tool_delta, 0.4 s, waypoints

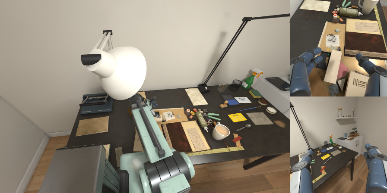R 685 442 39, 57 7 82, 82 2 -57, 126, tips 0 -75 146, 12 74 147, -12 74 147. L 87 690 539, 65 75 13, 19 1 -98, 85, tips 0 52 145, 12 -51 147, -12 -50 146. Camera 840, 0 71 71, 100 0 0

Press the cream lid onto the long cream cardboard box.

R500500500 L512503491501505497501t500500500i500500500m500500500
